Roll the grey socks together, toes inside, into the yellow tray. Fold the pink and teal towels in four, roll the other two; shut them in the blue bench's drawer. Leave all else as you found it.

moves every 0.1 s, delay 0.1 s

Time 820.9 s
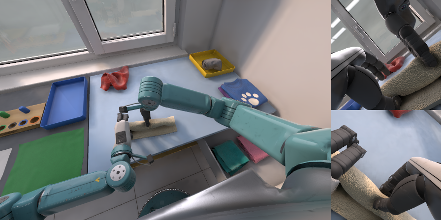C554 R478614317498594467479532592006t515530626i521551626m505552627e554581306 L458613311484574565523567430048t515483623i521420625m504421625e402590236 E480554

L500501498495500498500t499511501
L500500498495500498500
L500500497495500499500
L500499497496500499500t500507500e498497503
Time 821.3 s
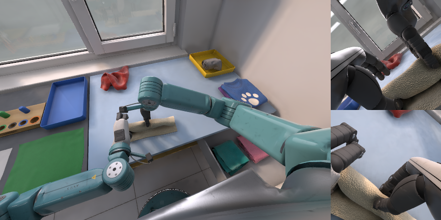C554 R478614317498594467479532592006t515530626i521551626m505552627e554581306 L458612310486579559525561425053t515489624i521421625m504420625e402589236 E480554

L500498496497500499500t500505500
L500497495497500499500t500503500
L500494494t499500500
L501493494498500500500t499498500
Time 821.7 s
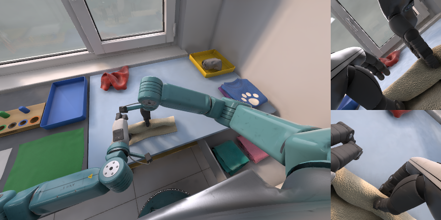C554 R478614317499594467479532592006t515530626i521551626m505552627e554581306 L458611308487583555526556421058t515493624i521421625m504420625e401588237 E480554

L501495497t500494500
L501498499t501494500
Lt501495500
Lt500497500
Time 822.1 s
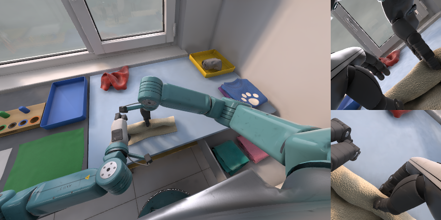C554 R478614317498594467479532592006t515530626i521551626m505552627e554581306 L458609307487584554526555420053t515489625i521421625m504420625e401588237 E480554

hold
L492497498499501498500
L478490495497503497500
L467486495496505496500e462473482
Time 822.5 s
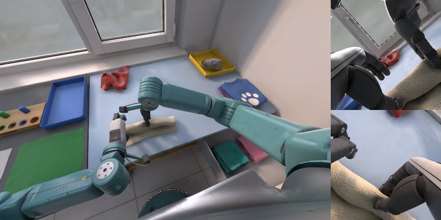C554 R478614317498594467479532592006t515530626i521551626m505552627e554581306 L456608306489584553526553419051t515486625i521421625m504420625e399587236 E480554

L463486498496505497500e460467480
L462487502496505497500e464466478
L462488506496504498500e469466478
L462489508496504498500
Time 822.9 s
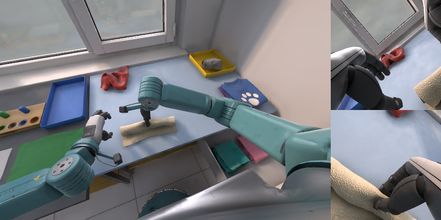C554 R478613316498594467479532592006t515530626i521551626m505552627e554581306 L440602305497588548522547415050t515486625i521421625m504420625e384575227 E480554

L462489508496504498500
L470492505497503498500
L485496503
hold
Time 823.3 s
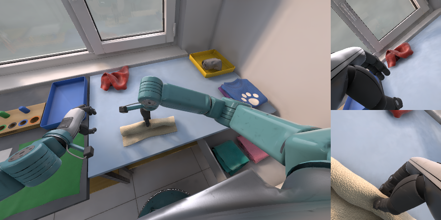C554 R478614317498594467479532592006t515530626i521551626m505552627e554581306 L427599308501590544519543412050t515486625i521421625m504420625e375562219 E480554

L500500500
hold
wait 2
R500500501503500501500 L502500501499500499500t500495500i500505500m500504501
R499499502508500502500 L505500501497501497500
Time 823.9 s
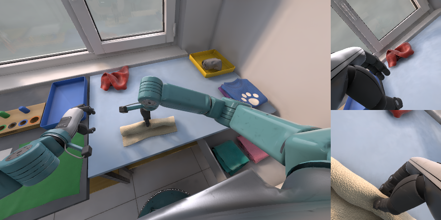C554 R478614317498594467479532592006t515530626i521551626m505552627e554581306 L427599308501590544519543412050t515486625i521421625m504420625e374561218 E480554

R499499503513499503500i499492496 L508499502496501494500i500505500m500505500
R499499502516499504500 L509499502495501492500t500496500i500505500m500506500
R499499502517499504500 L510499502494501492500t500496500i500505500m500506500
R498499502518499504500 L511500502494501492500t500496500i500505500m500505500
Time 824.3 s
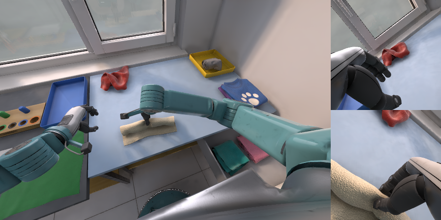C554 R477613318495598483477516596006t515530626i521551626m505552627e557582306 L430599309509592539521536409040t515481625i521427625m504426625e374561220 E480554

R499499502518499504500 L511500503494501491500t500496500i500505500m500505500
R500500500517499505500e507502498 L510500503494501491500t500495500i500505500m500505500
R500500499517499505500 L510500503494501492500t500495500i500505500m500505500
R500500499518500505500 L510500502494501492500t500495500i500505500m500506500
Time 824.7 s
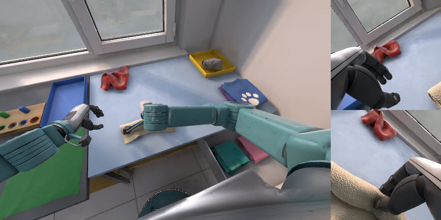C554 R477613320489599508475489596006t515531625i521551626m505553628e559583305 L435599309521593530523525406028t515476625i521433625m504433626e375561223 E480554

R500500499518500505500 L510501502495501492500t500495500i500505500m500505500e501497507
R500501499518499504500 L511502501496500492500t500495500i500505500m500506500e502499507
R500502498518499504500 L512503501496499493500t500495500i500505500m500506500e503502507
R501502497518499505500 L512502501496499493500t500495500i500505500m500506500
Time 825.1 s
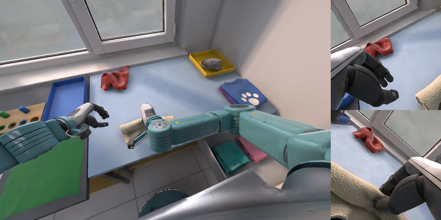C554 R477612320482593533476463590006t515531625i521551626m505553628e562585303 L440599310532592523525515404016t515470625i521439625m504439626e376560226 E480554

R501502497517499505500 L512503500496499493500t500495500i500505500m500506500
R502503497517499505500e502505495 L512503500497499494500t500494500i500505500m500506500
R501504496518500505500m500491495 L512503501497499494500t500494500i500506500
R501504497518500505500 L511503501496499494500t500494500
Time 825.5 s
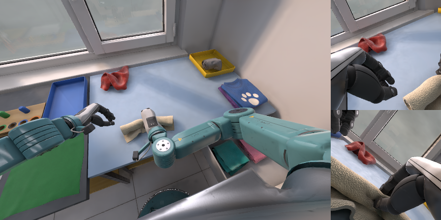C554 R477613320475580555478440577006t515531625i521551626m505553628e563588300 L445600310540590518527507404003t516464625i521445626m504447626e377562229 E480554

R501504497514499504500 L510503500497499494500t500498499i500502499m500502499
R501503498510499503500 L507502500498499496500t500494498i500505498m500502499
Lt500491496i499507497m500503498
R500502501502500500500 L501500501t500491497
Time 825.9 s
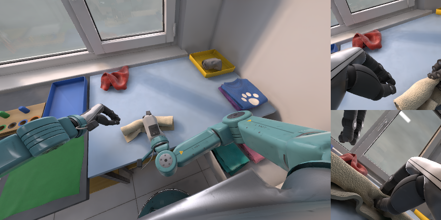C554 R477613319470565570482424563005t515532625i521551626m504553628e563590298 L450601310547587515529501404000t515460624i521449625m504450625e379564231 E480554

Lt500496499i499503499m500501500
Li500503499
hold
R500501500 L500500499
R501501499 L501501498
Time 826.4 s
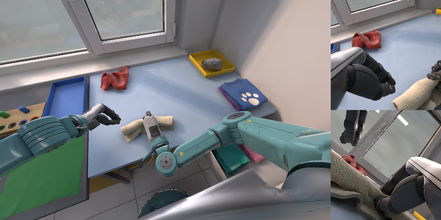C554 R477613319470564571482423561005t515532625i521552626m504553628e563590297 L450601310547587515529501404000t515459624i521449626m504451625e379564231 E480554

R502501497 L502501497
R503500494 L502501496
R503500492e499500499 L503501496
R503500492 L503501495
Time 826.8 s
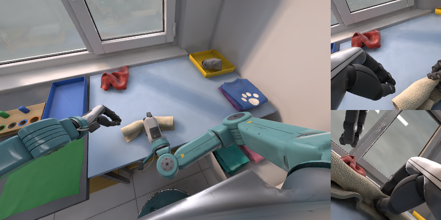C554 R478613317470564571482423562005t515532625i521551626m504553628e563591297 L451601308547587515529501404000t515459624i521449626m504451625e379564230 E480554

R502500493 L503501495
R503501492 L503502495
R503501492e504507491 L503502495
R503501492e505509489 L503501495
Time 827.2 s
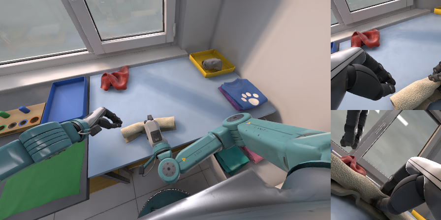C554 R479613313470564571482423562006t515532625i521551626m504553628e563591296 L452602306547587515529501404000t515459624i521449626m504451625e379565230 E480554

R503501493e504507491 L503501496
R502501495 L502501497
R501501497
L500500499t501497499
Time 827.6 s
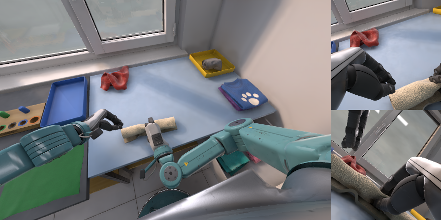C554 R480613311470564571482423562006t515532625i521551626m504553628e565594293 L453602305547587515529501404000t515459624i521449626m504451625e379566229 E480554

hold
hold
L502502500
L504504500
L507506501
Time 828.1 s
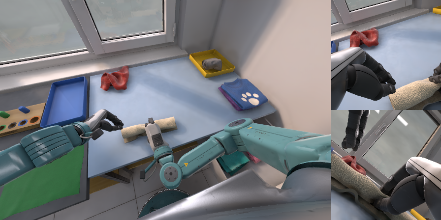C554 R480613311470564571482423562006t515532625i521551626m504553628e565594292 L453603305547587515529501404000t515459624i521449626m504451625e379566229 E480554

L509507501t500497499i500503499
L510508500
L509509500
L507510501
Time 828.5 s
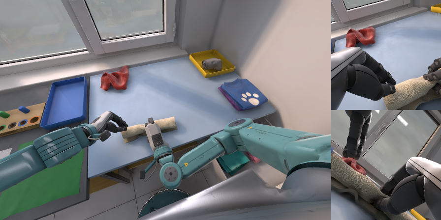C554 R480613311470564571482423562006t515532625i521551626m504553628e565594292 L457606305547587515529501404000t515459624i522449626m504451625e382569231 E480554

L506511501
L505512501t501494498i499505498m500503499e503504502
L504512501t501490496i499508497m500504498
L502509501t501488496i499509497m500504498
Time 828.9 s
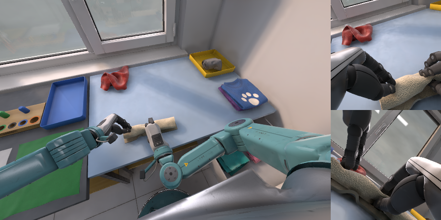C554 R480613311470564571482423562006t515532625i521551626m504553628e565594292 L460611305547587515529501404000t515459624i522449625m504452625e384572232 E480554

L502507500
L502505500
L501503500
hold
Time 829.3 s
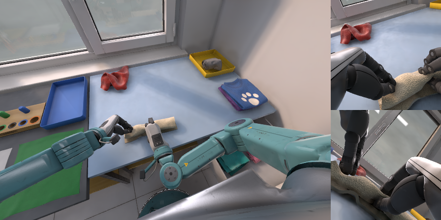C554 R480613311470564571482423562006t515532625i521551626m504553628e565594292 L460613306547587515529501404000t515458624i522450626m504453624e385573232 E480554

hold
R500502499497500499500t501515496i500495497m500494496
R500504498494500499500t501500499i501510501m500510499
R500503499493500498500t500484499i500525501m500523499
R500500501494500498500t500478499i500529500m501525499
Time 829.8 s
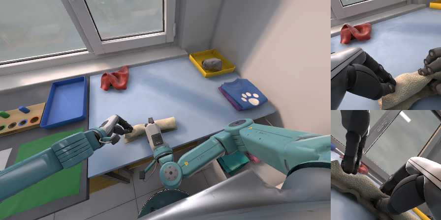C554 R480614310471568567481427566011t515531625i521555627m503559627e565594292 L460613306547587515529501404000t515458624i522450626m504453624e385573232 E480554

R500498501493500498500t500475499i499525497m501517498
R501500500493500498500t500476499m500512498
R501501500493500497500t500476499i500505499
R501501500493500497500t500477500m500504500
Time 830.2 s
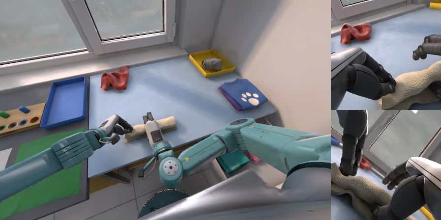C554 R480613310472574561480433571048t516519623i521584626m504581625e566594293 L460613306547587515529501404000t515458624i522450626m504453624e384573232 E480554

R501502500493500497500t499478499
R501503500493500497500t499479499
R501503500492500497500e499497503
R501503499492500497500
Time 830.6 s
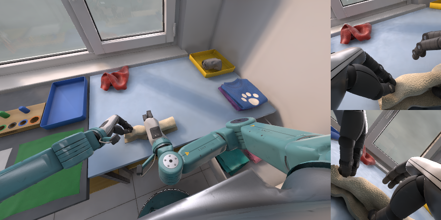C554 R480612310475582552477443579060t516510623i521584625m504585625e566593294 L460613306547587515529501404000t515458624i522450626m504453624e384573232 E480554

R501503499492500497500
R501503499492500497500t499487499
R501503500493500498500t499490499
R502502500493500498500t499493499
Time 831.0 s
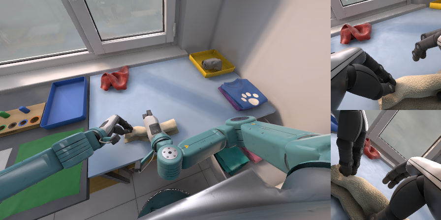C554 R480612309478588542475453585066t516503623i521584625m504585625e565592295 L460613306547587515529501404000t515458624i522450626m504453624e385573232 E480554

R502502500493500497500t499497499
R501501501492501497500t499500499
R500499501490500497500t499502499
R499498502489500497500t499503499e496495506
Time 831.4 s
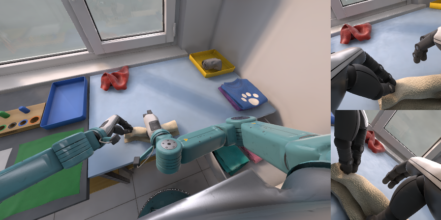C554 R481613309482593531474465590068t515502623i521584625m504585625e565592295 L460613306547587515529501404000t515458624i522450625m504453624e385573232 E480554

R499498504488500497500t499505501
R499499505488500496500t500506502
R499499503492500497500t500506502
Rt501503501
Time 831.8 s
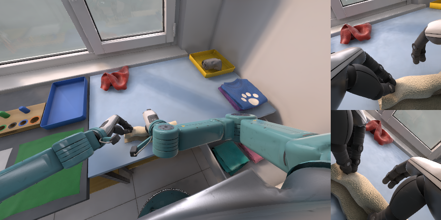C554 R481612310486598515473482594062t515507624i521584625m504585625e563590297 L460613306547587515529501404000t515458624i522450626m504453624e385573232 E480554

hold
hold
R499501502494500499500
R499502503487500498500
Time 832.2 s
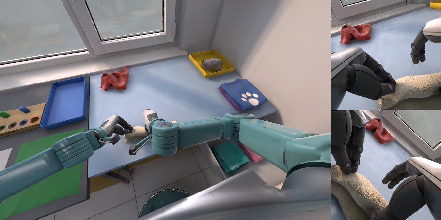C554 R481612310487598513473484595060t515509624i521584625m504585625e562590298 L460613306547587515529501404000t515458624i522450626m504453624e385573232 E480554

R498502504484500497500
R498502503484500496500
R499502503484500496500
R499502503484500496500e492495506
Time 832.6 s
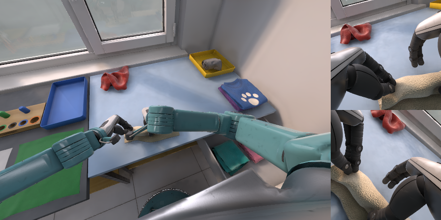C554 R480613310492599491472507596060t515509624i521584625m504585625e560590299 L460613306547587515529501404000t515458624i522450626m504453624e385573232 E480554

R499502503484500495500
R499501502485500496500
R500501501490500498500
hold
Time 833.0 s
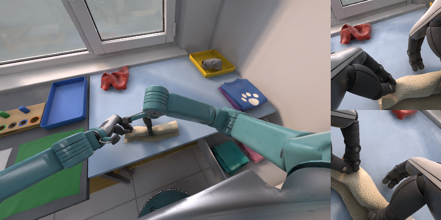C554 R480614310498595469473530592060t515509624i521584625m504585625e556588301 L460613306547587515529501404000t515458624i522450626m504453624e385573232 E480554

hold
hold
R501500498498502498500e498498503
R502500495495504497500
